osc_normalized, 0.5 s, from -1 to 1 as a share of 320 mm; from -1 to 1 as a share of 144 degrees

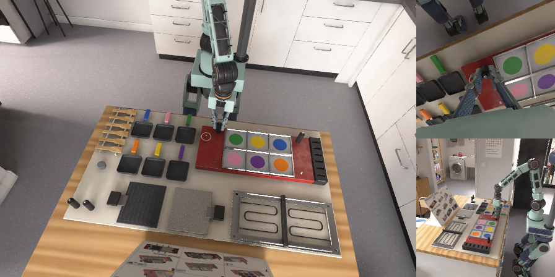R 399 71 89, 0 0 -100, 10 100 0, 20. Base. Camera 1036 79 892, -57 -5 -82, -13 99 4

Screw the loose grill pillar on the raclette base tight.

[0.000, 0.000, 0.000, -0.001, 0.000, -0.441, 0.85, 0.000, 0.000, 0.000]
